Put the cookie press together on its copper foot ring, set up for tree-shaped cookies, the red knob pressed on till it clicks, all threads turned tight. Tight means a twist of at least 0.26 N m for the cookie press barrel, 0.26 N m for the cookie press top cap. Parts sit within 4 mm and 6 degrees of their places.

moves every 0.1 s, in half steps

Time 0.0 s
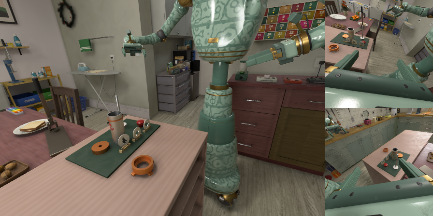C522 R461513484526536411406491469110e501483580 L579521395420535548550496586110e677478411

hold
B502499502
B506498508
B512496516
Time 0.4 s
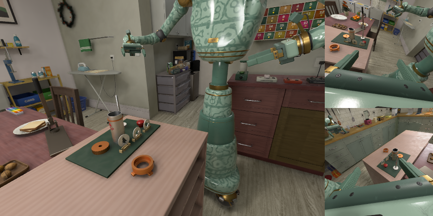C522 R460513482528536411406491467110e500483579 L579521394419535547549496587110e677478411

B518493525
B523491532
B527490537
B530490541
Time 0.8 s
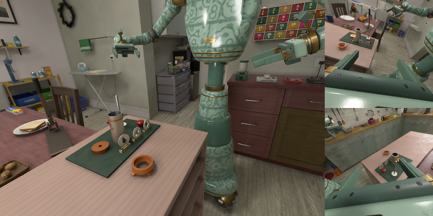C522 R453513464536536414409491458110e486483565 L580521388415535539540496591110e676478414

B532489544
B533489545
B532489544
B530489541
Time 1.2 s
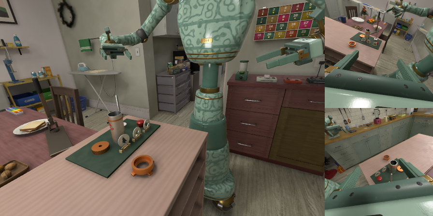C522 R447513438547537419416491447110e467483544 L583521379411535528528496596110e675478417

B527490537
B523492531
B518494525
R502498501 B512495517
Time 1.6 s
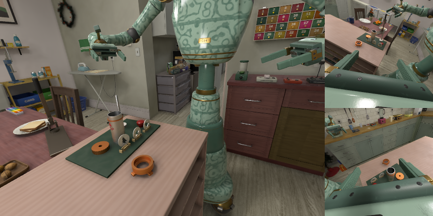C522 R445513421553537424421491440110e454483526 L585521374408535520520496598110e674478420

B506498508
hold
hold
hold
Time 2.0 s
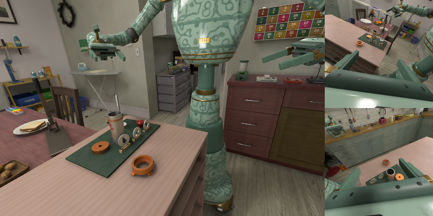C522 R446513420554537424421491439110e453483523 L586521374408535519519496598110e673478420

hold
hold
hold
hold
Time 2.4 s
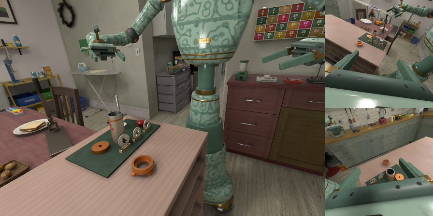C522 R445513420554537424421491439110e453483523 L586521374408535519519496598110e673478420

hold
R500498498
R500496492498502499500
R502490483494504500500e499502496
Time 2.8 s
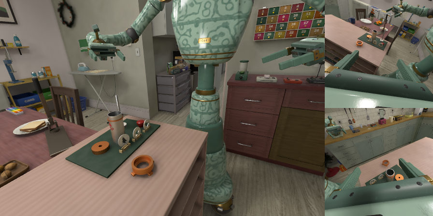C522 R445512419553535423420491440110e453484523 L586521374408535519519496598110e673478420

R505482472491506498500e499500494
R507474461487508497500e498500490
R508466452484512494500e498504486
R508460444482516492500e498504484
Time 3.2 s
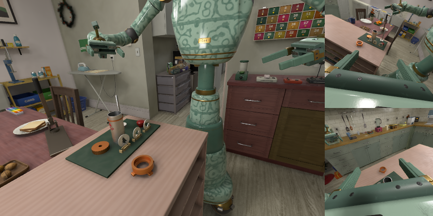C522 R447507410549526417416488447110e452484521 L586521374408535519519496598110e673478420

R509452438481518490500e497504480
R508446434480522487500e498504476
R507442430479524483500e497506474
R504440429478528479500e497506472
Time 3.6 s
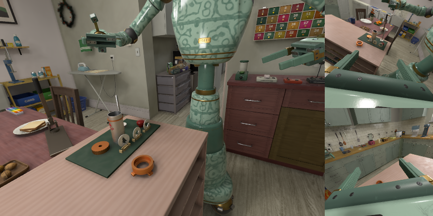C522 R448496396537509408408490462110e451484516 L586521374408535519519496598110e673478420

R502438429481530474500e496504470
R500442434484532471500e496502468
R499448438488532468500e497502466
R498460445493534467500e497502464
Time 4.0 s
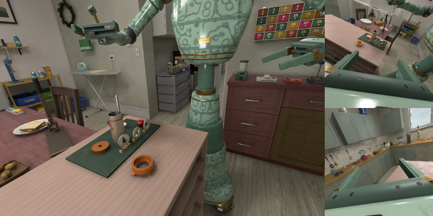C522 R448484382515494401402508484110e450485509 L586521374408535519519496598110e673478420

R499470449499534463500
R501484454505534462500
R505500462511534462500e494494460
R511516472518532464500e494494462
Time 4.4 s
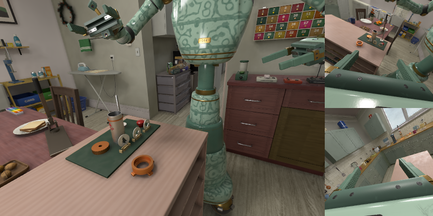C522 R449482373490499401407535509110e449484501 L586521374408535519519496598110e673478420

R520532480525530467500
R522542490530528472500e494490462
R527550501535524476500e492486463
R532554512539522482500e491484463
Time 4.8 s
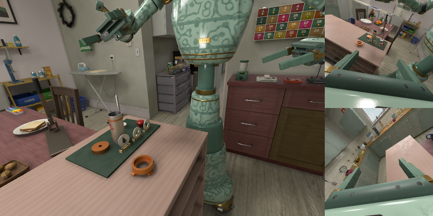C522 R454492371474524406419547535110e448483493 L586521374408535519519496598110e673478420

R537556522542520487500e493484465
R537552530541516491500e495484466
R534548537541514498500e494484469
R530544544540510502500e494484470
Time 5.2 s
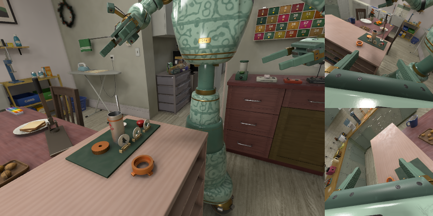C522 R462502378465550421426537556110e447480486 L586521374408535519519496598110e673478420

R526536545539508507500e495484472
R520528546537506509500e496486476
R517522543534504510500e496486478
R512516540528502511500e497488480
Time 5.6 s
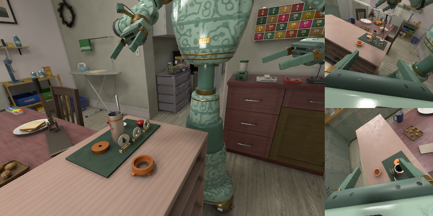C522 R466508387459566437426517565110e446477481 L586521374408535519519496598110e673478420

R509510535524500512500e498490484
R506506530519500512500e498492486
R504502522517500508500e499492488
R502502516512500505500e500494492
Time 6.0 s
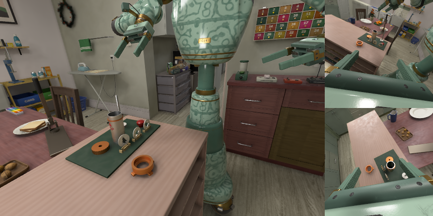C522 R467509393454570446425502566110e446475478 L586521374408535519519496598110e673478420

R502500510507500504500e500496494
hold
R500500502
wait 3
R500506502e500508502 L500506500e500506500
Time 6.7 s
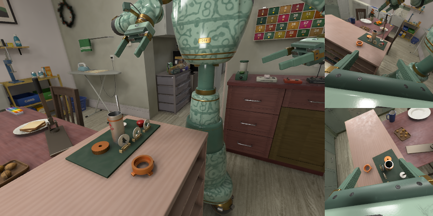C522 R467510393453571447425500566110e446474478 L586521374408535519519496598110e673478420

R500516502e500520502 L500516500e501514498
R500526500e500532502 L500526502e501524498
R500534498e500540502 L500532502e502532500
R500542500e500546502 L500542502e500540498
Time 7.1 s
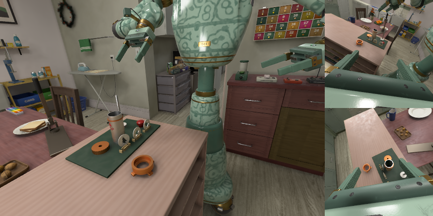C522 R467515393453571447425500566110e446480478 L586526374408535519519496598110e674482420

R500550502e500550502 L500550500e498544499
R500552500e500550502 L500552500e497546497
R500550500e500550502 L500550500e500544498
R500544500e500548500 L500544500e501542498
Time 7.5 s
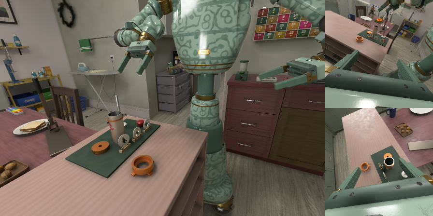C522 R467526393453571447425500566110e447491478 L586537374408535519519496598110e673492420

R500540502e500546500 L500542500e501540498
R500542500e500546500 L500542502e502542500
R500542500e498546500 L500542502e502542500
R500542500e498546500 L500542500e501540498
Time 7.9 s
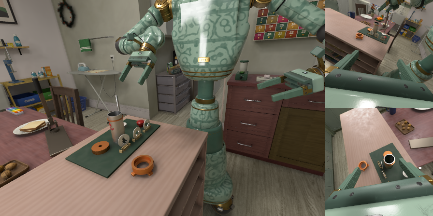C522 R468535393453571447425500566110e446500478 L586546374408535519519496598110e673500419

R498540500e498546500 L500540500e501540498
R498544500e498546500 L500542500e501540498
R500542502e498546499 L500542500e501540498
R502544501e500548498 L500544500e501542498
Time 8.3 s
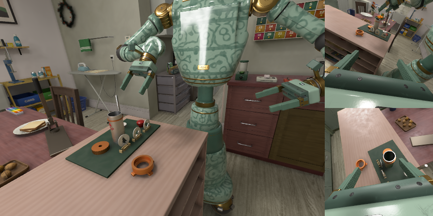C522 R467544394453571447425500566110e446510478 L586555374408535519519496598110e674509419

R500540500e500548498 L500540500e501540498
R500542500e500548498 L500542502e501540498
R500542500e498546499 L500542502e501540498
R500544502e498546499 L500542502e501540498
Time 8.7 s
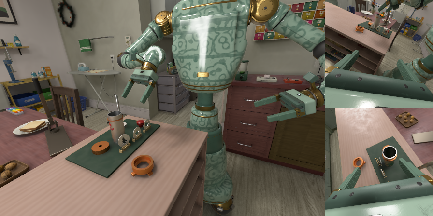C522 R467553393453571447425500566110e446520478 L586564374408535519519496598110e674517418

R500542502e498546499 L500540500e501540498
R500540500e498548499 L500540500e503538497
R500540500e500548498 L500542500e501540496
R500540500e500548498 L500540500e501538498
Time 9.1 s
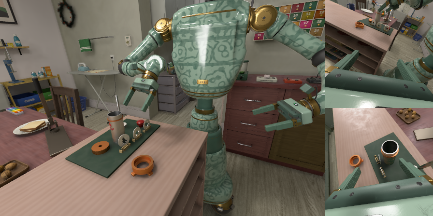C522 R467561393453571447425500566110e446530477 L586573374408535519519496598110e674526418

R500540500e500546498 L500538500e503538497
R500538500e498546499 L500538500e503536497
R500534502e497548497 L500536502e505536497
R500526502e497548495 L500528502e507532496
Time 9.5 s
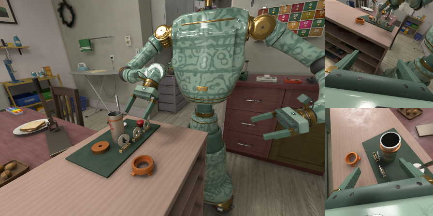C522 R468570394453571447425500566110e445540477 L586581374408535519519496598110e675533417

R500516500e499534496 L500516500e505520497
Re502516500
hold
hold
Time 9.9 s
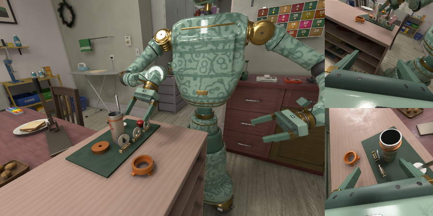C522 R468571393453571447425500566110e445544476 L586583374408535519519496598110e676536417

hold
hold
hold
R498502500500500500460
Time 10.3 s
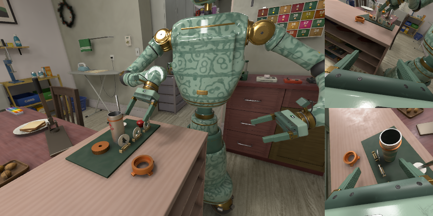C522 R468572393453571447425500566110e445544476 L586583374408535519519496598110e676536417

R495508495500500500460
R491516488500500500460
R488524485500500500460
R487528481500500500460
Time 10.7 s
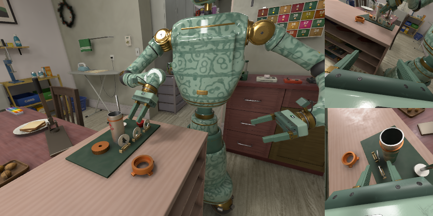C522 R466575391453571447425500566030e445544476 L586583374408535519519496598110e676536417

R485528481500500500483
R485528481
R488522486
R494514491
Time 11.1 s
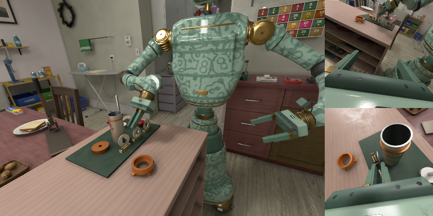C522 R463581387453571447425500567013e445544475 L586583374408535519519496598110e676536417

R497506495
R500502498
hold
hold
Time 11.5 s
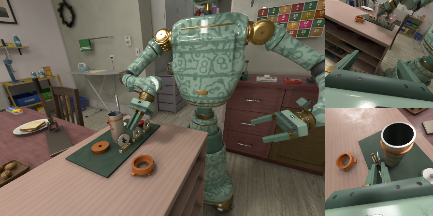C522 R462581387453571447425500566013e445544475 L586583374408535519519496598110e676536417

R497506497498500500500
R494512491497500503500
R491516488495500505500
R488518486495500505500
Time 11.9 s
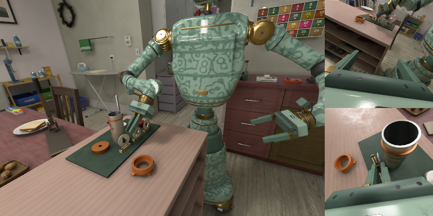C522 R461584385451568446425500567013e446544474 L586583374408535519519496598110e676536417

R488518486495500505500
R488518486493500504500
R493514489495500503500
R495510495497500503487
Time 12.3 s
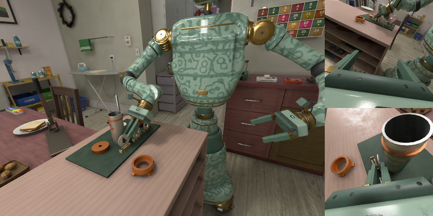C522 R459588382449565443425500567008e447545474 L586583374408535519519496598110e676536417

R497504497
hold
hold
hold
R500488498 L483500496500498498492
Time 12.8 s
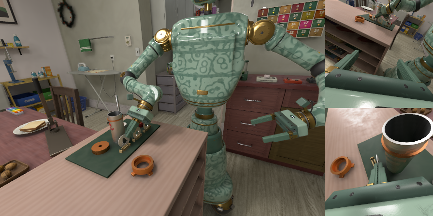C522 R459588382449564443425500567001e447545474 L586583374408535519519496598110e676536417

R503470495500498500500 L461498492499494496500
R510446489506488509500 L428496484500490492500
R518432483513474517500 L399494476499488488500
R520436474522462528500 L379492469498484486500
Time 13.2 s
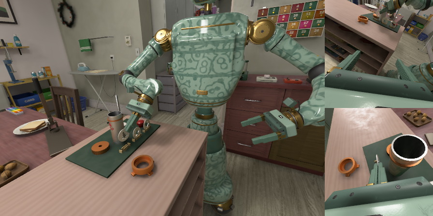C522 R461578380450564441420493559001e445542471 L572583371409540514513495599102e670540412

R521448468525452535500 L368490468498482486500
R525460462526448537500 L365490466498480484500
R528468458525448539500 L365490466496480485500
R531480453523448542500 L365490466496480485500e391530447
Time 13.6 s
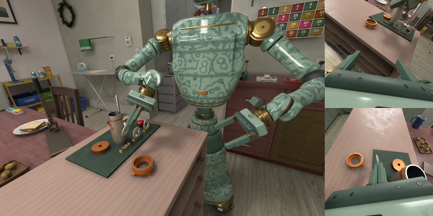C522 R466569372455562436411462525001e444535463 L544581364413549502500496600102e653546400

R535488450523448542500 L365490466497480486500
R534496448521448542500 L365492465498480486500
R533504450521448542500 L369492465496480485500
R533514452520448544500 L385492472497482486500
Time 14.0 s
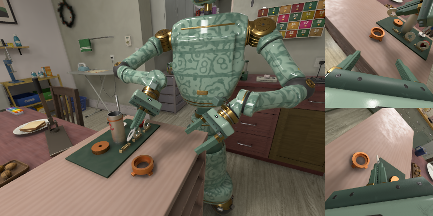C522 R473568361462560430426435485001e445529454 L516580357419557490486498599102e627550392

R532522455518450545500 L410492478498484490500
R527530462516450547500 L443496486498490492500
R523538469516452545500 L471498491499494496500
R516544481512460540500
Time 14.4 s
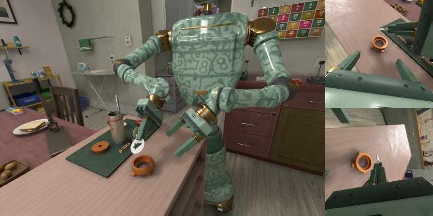C522 R478575353468557424462419455001e448526447 L503579353423561484479499598102e612549389

R508542490509470529500 L498500499
R503532497504482515500
R500518500501494506500
R501510504 L500498502
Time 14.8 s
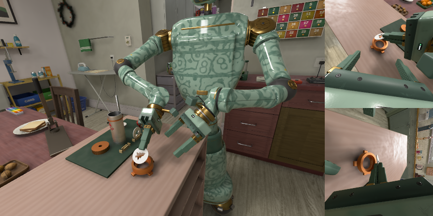C522 R479582351471556422481417448001e450526445 L502579353423561483478499598102e611549390

hold
hold
R500498500
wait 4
R500508502
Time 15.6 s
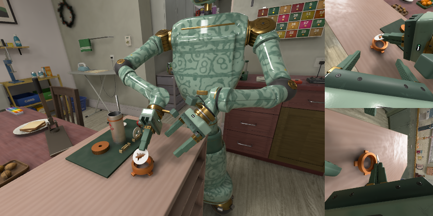C522 R479582351471556422480417448001e450526445 L502579353423561483478499598102e611549390

R501520504
R501526504
R501526504
R500520502
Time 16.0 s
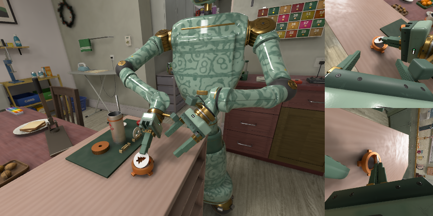C522 R479587352471556422480417447001e451528446 L502579353423561483478499598102e611549390

R500514500
hold
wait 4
R500498502
hold
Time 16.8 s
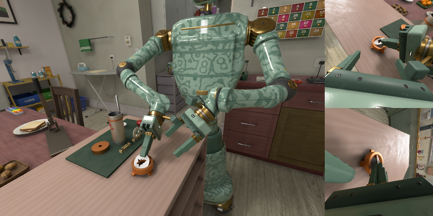C522 R479589352471556422480417448001e452529445 L502579353423561483478499598102e611549390

hold
hold
R500498502500500500511
hold
R500498502
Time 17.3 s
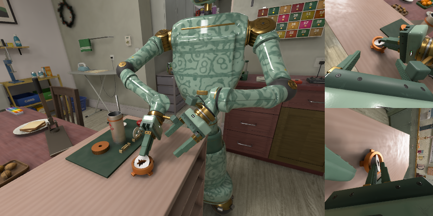C522 R479588352471556422480417447012e452529446 L502579353423561483478499598102e611549390

hold
R501496506
R505490513
R507482519499502496500
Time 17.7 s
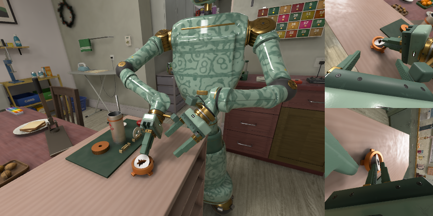C522 R480587354471556423480417448012e451529446 L502579353423561483478499598102e611549390

R508474523499506490500
R505462528501514479500
R503446534502522468500
R496434542504532458500
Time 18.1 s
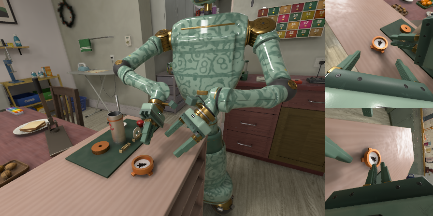C522 R481578360472562426460423450012e447527450 L502579353423561483478499598102e611549390

R488426549506538451500
R478428549510540450540
R469434549514542451540
R461440549517544454540
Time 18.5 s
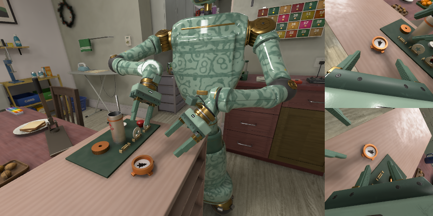C522 R476564370477576440423448463052e440521457 L502579353423561483478499598102e611549390

R455446549520544458535
R450452546524546459500
R443456544529546460500
R441464542532548463500 L496502499498500500500
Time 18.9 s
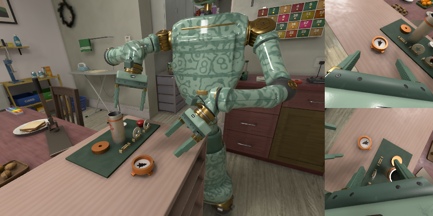C522 R465555380485591461404478484082e434512462 L502579353423561483478499598102e611549390

R438472541533548467500 L487506497497500505500
R436480539536548472500 L470512495497500513500
R435488537539546475500 L448518491497500519500
R448504530536540478500 L437522489496500524500
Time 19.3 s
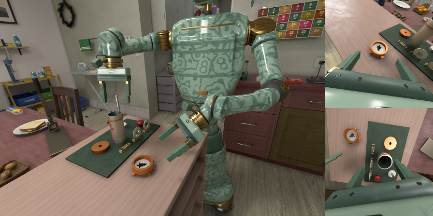C522 R452551387496599489401497515082e432504463 L494582352417553482479500598102e606551392

R466522519527532485500 L442520490494500524500
R482528511517520494500 L459514492494498518500
R495522505 L476508494497498511500
R500512502 L489504497
